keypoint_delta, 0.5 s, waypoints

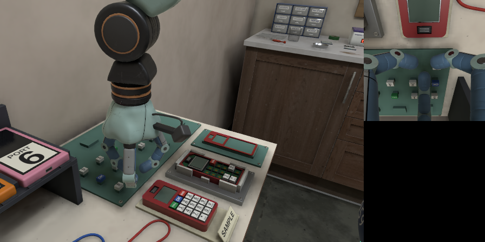R -66 314 382, 1 100 1, -84 1 -54, 19, tips 0 -18 133, 15 9 133, -15 9 133. Base. Camera 345, 3 46 89, 100 -6 0

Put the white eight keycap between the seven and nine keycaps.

R477510491502500500494500496t500500500i500500500m500500500 B499500500
